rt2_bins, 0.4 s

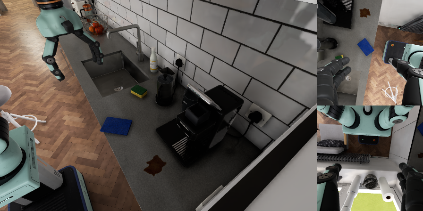R 365 46 532, 0 0 -100, 0 100 0, 152, tips 0 -92 177, 15 90 178, -15 90 178. L 74 589 390, 5 3 -100, 24 -97 -2, 116, tips 0 72 177, 15 -66 178, -15 -66 178. Camera 612 560 678, -57 38 -73, 55 83 1

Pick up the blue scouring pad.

0 128 128 128 128 128 128 0 128 128 128 128 128 128 128 128 128 131 142 55 132 122 158 101 128 120 128 128 134 128 128 134 128
